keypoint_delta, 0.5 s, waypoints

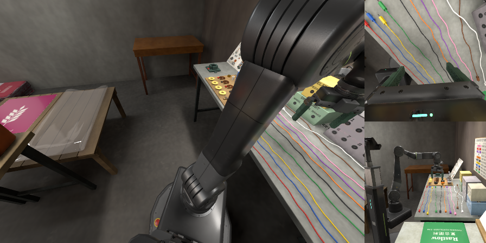R 486 323 308, 0 100 0, 95 0 -31, 110. Base. Head 18 47. Camera 504, 0 73 69, 100 0 0

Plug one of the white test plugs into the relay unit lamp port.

R499516500501499500501499500 B500500500
